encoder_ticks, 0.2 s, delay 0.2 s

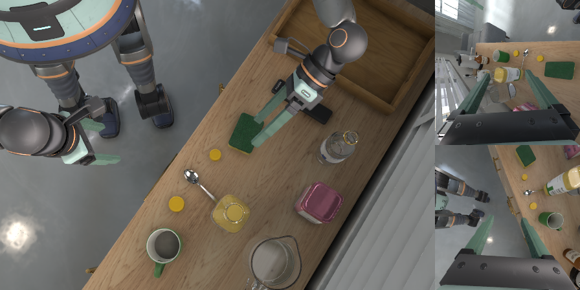R joints 118 1 -112 79 -46 65 -42, 409 96 264, -9 27 -96, 96 30 -1, 62. L joints -6 86 10 89 133 -72 49, 437 399 261, 37 -68 -63, -67 26 -69, 80. Torso joints 378. Camera 624 279 1039, -21 4 -98, 19 98 0
3393,2061,774,2951,1528,2783,1568,62,1985,3024,2160,3059,3557,1225,2601,80,378

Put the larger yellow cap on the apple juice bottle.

3414,1963,554,3024,1487,2375,2072,58,2027,2818,2053,2995,3616,1396,2814,80,379
